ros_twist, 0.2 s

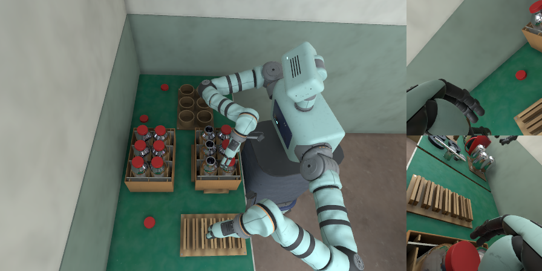R 373 86 202, 1 -1 -100, 74 67 0, 67, tips 12 -2 104, 21 78 105, 5 78 105. L 502 376 311, 0 1 -100, -100 0 0, 16, tips 12 -26 105, 20 -54 105, 5 -54 106. Base. Camera 622 491 1086, -16 -52 -84, -98 20 6

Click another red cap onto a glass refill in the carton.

right_twist: {linear: {x: 0.000, y: 0.001, z: 0.006}, angular: {x: 0.00, y: 0.00, z: 0.00}}
right_gripper: {position: 0.068}
right_thumb: {thumb_x: 0.000, thumb_y: 0.000, thumb_z: 0.000}
right_index: {index_x: 0.000, index_y: 0.000, index_z: 0.000}
right_middle: {middle_x: 0.000, middle_y: 0.000, middle_z: 0.000}
left_twist: {linear: {x: 0.000, y: 0.000, z: 0.000}, angular: {x: 0.00, y: 0.00, z: 0.00}}
left_gripper: {position: 0.015}
left_thumb: {thumb_x: 0.000, thumb_y: 0.000, thumb_z: 0.000}
left_index: {index_x: 0.000, index_y: 0.000, index_z: 0.000}
left_middle: {middle_x: 0.000, middle_y: 0.000, middle_z: 0.000}
cmd_vel: {linear: {x: 0.000, y: 0.000}, angular: {z: 0.00}}
